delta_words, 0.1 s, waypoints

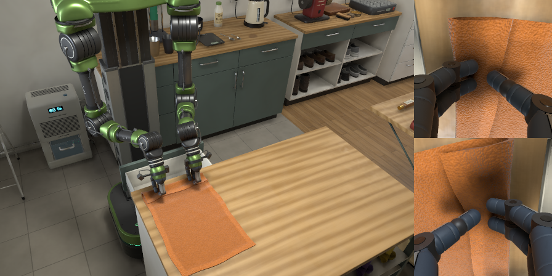R -176 1077 989, -2 100 3, -45 -3 89, 6, tips 0 -11 143, 12 12 145, -12 12 145. L -33 1077 1061, -2 100 2, 45 2 -89, 10, tips 0 13 145, 12 -14 146, -12 -14 146. Base. Camera 1901, 1 62 78, 100 -2 0

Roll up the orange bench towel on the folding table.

R up 1 tipaway 0 close 6t500502499i500497499m500497499 L up 1 tipaway 0 close 9t500495498i500505499m500505499 B500500500
